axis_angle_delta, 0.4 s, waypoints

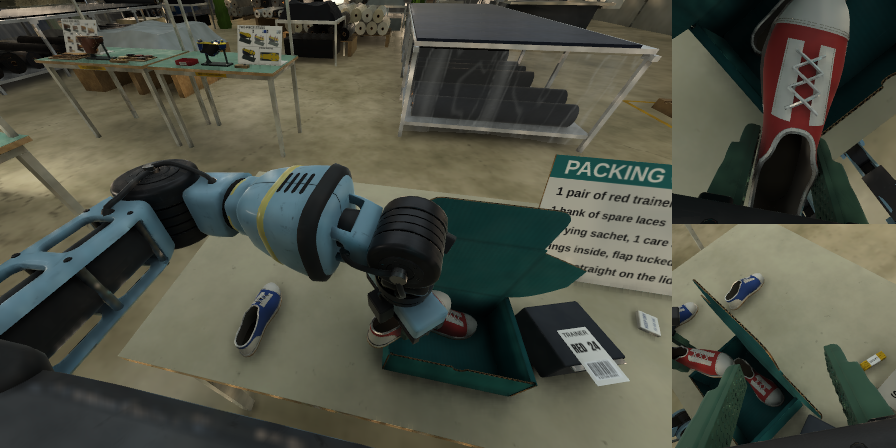R 468 -336 402, 44 62 -64, 81 -58 0, 60. L 368 -55 153, 8 -13 -99, -80 -60 2, 37. Base. Camera 180 15 546, 70 13 -71, 18 -98 0

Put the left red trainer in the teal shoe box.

right position: 0.0 0.0 0.0
left position: 1.2 -6.2 -0.1; rotation: 0.02 -0.01 -1.00 27.3; gripper: 0.0
base: 0.0 0.0 0.0
